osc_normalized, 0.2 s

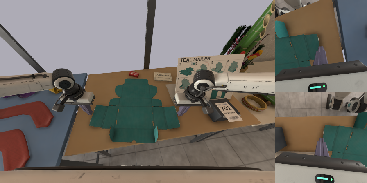R 389 -244 56, 0 -3 -100, 2 100 -3, 0. L 397 278 56, 0 3 -100, 2 100 3, 0. Base. Head 0 50. Camera 147 0 542, 64 0 -77, 0 -100 0

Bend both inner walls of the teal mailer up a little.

[0.125, 0.017, 0.148, 0.000, 0.000, 0.000, 1.00, 0.119, -0.020, 0.153, 0.000, 0.000, 0.000, 1.00, 0.000, 0.000, 0.000, 0.000, 0.000]
